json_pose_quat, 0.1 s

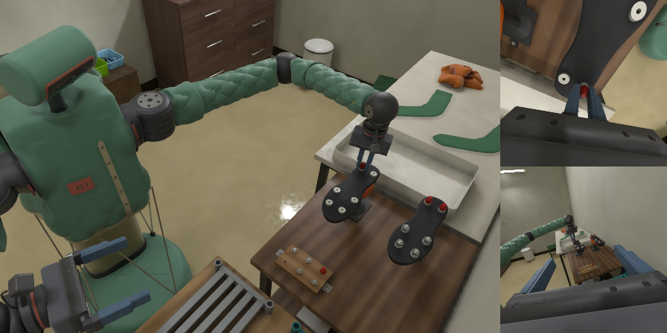R 620 -82 406, 17 98 -7, 98 -17 9, 110. L 611 659 172, 0 0 -100, -93 -38 0, 15. Camera 969 -133 928, -54 48 -70, 66 75 1
{"right": {"position": [0.620, -0.082, 0.406], "rotation": [0.415, -0.540, -0.494, -0.540], "gripper": 0.110}, "left": {"position": [0.611, 0.659, 0.172], "rotation": [0.000, -0.831, 0.557, 0.001], "gripper": 0.015}}

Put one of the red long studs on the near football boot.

{"right": {"position": [0.621, -0.082, 0.406], "rotation": [0.415, -0.540, -0.494, -0.541]}, "left": {"position": [0.612, 0.659, 0.170], "rotation": [0.000, -0.648, 0.761, 0.001], "gripper": 0.006}}
